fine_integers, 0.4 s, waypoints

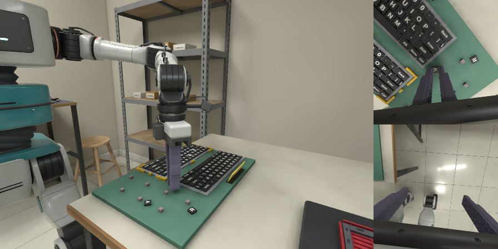R 415 -148 1018, 0 0 -100, 0 -100 0, 128. L 522 253 785, 0 0 -100, 87 -50 0, 15. Base. Camera 831 -72 1049, -61 75 -24, 77 63 0
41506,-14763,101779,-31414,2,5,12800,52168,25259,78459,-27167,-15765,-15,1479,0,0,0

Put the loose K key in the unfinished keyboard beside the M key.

41490,-14766,101782,-31414,3,2,12800,47642,29618,80195,-25074,-18906,-56,0,-6,2,3
